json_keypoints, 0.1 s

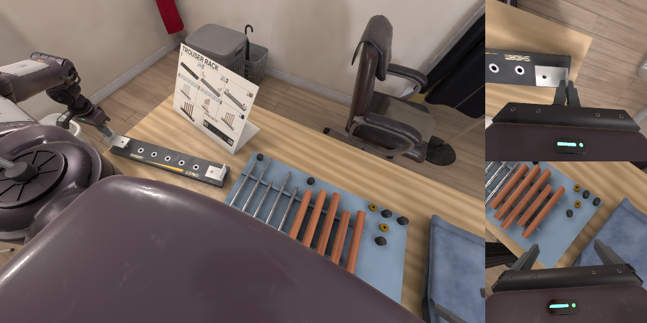R 299 -412 194, 35 35 -87, 71 -71 0, 110. L 234 753 96, 0 0 -100, -22 98 0, 4. Base. Head 31 60. Camera 109 36 693, 43 26 -87, 51 -86 0
{"right": {"points": [257.0, -454.1, 298.2, 253.3, -366.2, 193.9, 345.2, -458.1, 194.2]}, "left": {"points": [234.0, 753.4, 215.6, 231.4, 765.1, 95.6, 236.6, 741.9, 95.6]}, "base": [0.0, 0.0, 0.000], "head": [0.540, 1.048]}

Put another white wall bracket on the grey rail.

{"right": {"points": [256.8, -454.3, 298.2, 253.2, -366.2, 194.0, 345.1, -458.1, 194.2]}, "left": {"points": [234.8, 752.1, 210.4, 232.8, 761.8, 90.4, 237.2, 742.3, 90.4]}, "base": [-0.1, 0.0, 0.000], "head": [0.539, 1.048]}
